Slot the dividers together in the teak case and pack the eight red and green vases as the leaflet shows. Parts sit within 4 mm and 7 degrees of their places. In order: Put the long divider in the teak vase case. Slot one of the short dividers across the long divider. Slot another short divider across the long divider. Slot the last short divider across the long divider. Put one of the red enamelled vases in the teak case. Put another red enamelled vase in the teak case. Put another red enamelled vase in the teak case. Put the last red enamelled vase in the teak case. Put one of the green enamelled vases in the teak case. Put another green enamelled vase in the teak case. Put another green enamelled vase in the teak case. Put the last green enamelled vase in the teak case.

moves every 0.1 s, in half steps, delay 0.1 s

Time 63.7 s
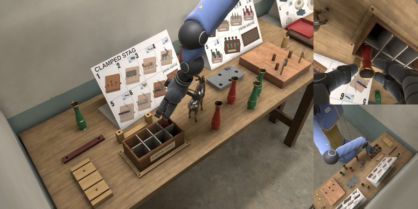C544 R495699441465593514461499408033t500472677i515527678m485527678e586562500

hold
R500496497
R500494497
hold
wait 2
R504482495
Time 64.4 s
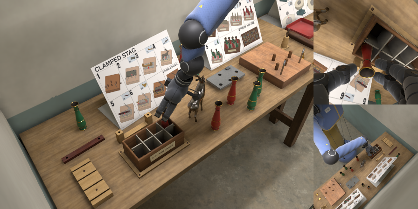C544 R495699441465593514461499408034t500471677i515528678m485527678e586561500

R508464494
R514446492e511464504
R523438490500502500500t500498500i500502500m500502500e514458505
R540430490502506499500e523452508
R562430489502508499500e538454514
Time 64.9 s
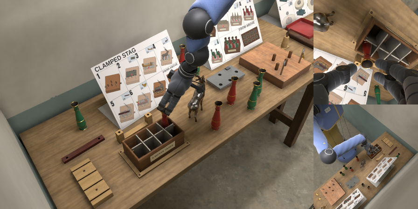C544 R498688440465593514459499409036t500470677i515528678m485528678e588554501

R588442491502510499500e553460520
R609460498499512498500e562472523
R619482508500514497500
R621502514500514497500
R615520526502514499500
